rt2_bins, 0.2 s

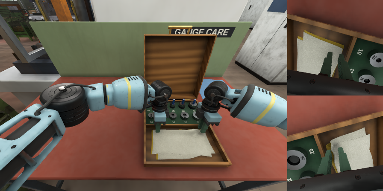R 462 -288 48, -20 0 -98, -98 1 20, 17. L 464 -69 48, -21 -1 -98, 98 0 -21, 16. Base. Head 0 41. Camera 175 0 517, 75 0 -66, 0 -100 0

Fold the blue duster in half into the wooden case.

0 130 128 149 128 126 122 210 130 131 148 128 125 122 214 128 128 128 128 128
